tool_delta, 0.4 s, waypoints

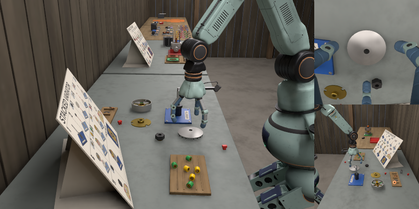R 125 446 986, 0 100 0, -43 0 -90, 106, tips 0 -61 146, 53 31 147, -53 31 147. Base. Camera 512, 0 37 93, 100 0 0

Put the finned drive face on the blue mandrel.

R499500552499500500501t500500500i500500500m499500500
